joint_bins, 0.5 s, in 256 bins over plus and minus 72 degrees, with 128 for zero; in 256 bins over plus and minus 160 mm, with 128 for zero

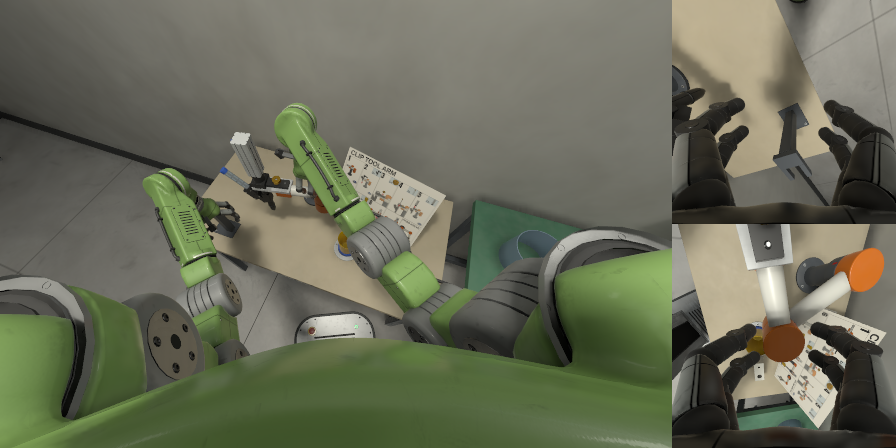R joints -30 7 67 38 41 -134 97, 551 30 1083, 17 -6 -98, 92 -35 18, 60, tips 18 -38 147, 18 38 146, -18 38 146, -18 -38 146. L joints 25 -14 64 54 142 124 57, 483 364 966, 10 -5 -99, -56 83 -10, 88, tips 19 52 146, 18 -52 147, -18 -52 147, -18 52 147. Torso joints 838. Base. Camera 96 -4 1664, 45 -4 -89, -9 -100 0

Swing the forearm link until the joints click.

121 139 113 128 121 136 119 122 128 128 128 128 128 128 128 128 128 128 128 128 150 124 144 124 106 152 129 178 128 128 128 128 128 128 128 128 128 128 128 128 127 128 128 128
